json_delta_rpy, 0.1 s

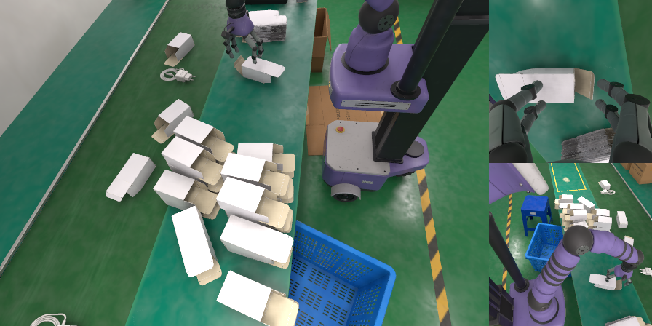R 491 64 831, -6 2 -100, 93 -36 -6, 84, tips 18 -50 147, 18 50 147, -18 50 147, -18 -50 147. Camera 252 905 1453, 20 -51 -84, -97 -19 -12

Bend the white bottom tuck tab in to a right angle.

{"arm": {"position": {"x": 0.1, "y": 0.0, "z": -4.4}}}
